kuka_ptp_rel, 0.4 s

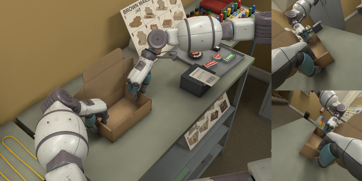R joints 92 39 -80 84 108 -55 -56, 750 -57 47, 0 12 -99, 3 99 12, 1, tips 22 42 152, 25 70 153, 8 56 78. L joints 91 43 -78 78 115 -63 -71, 763 156 38, 1 -11 -99, 5 99 -11, 0, tips 22 -42 153, 26 -66 152, 9 -57 77. Torso joints 466. Base. Camera 141 670 952, 48 -56 -68, -76 -65 0

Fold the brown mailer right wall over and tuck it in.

R: PTP_REL {A1 1.84, A2 -0.63, A3 -1.79, A4 0.36, A5 -3.07, A6 -1.47, A7 3.47}
R: GRIP(0.3)
R: SET_thumb({thumb_x 0.1, thumb_y 1.8, thumb_z -0.3})
R: SET_index({index_x 0.5, index_y -2.5, index_z -0.5})
L: PTP_REL {A1 -0.06, A2 -0.01, A3 -0.02, A4 0.01, A5 -0.03, A6 0.04, A7 0.01}
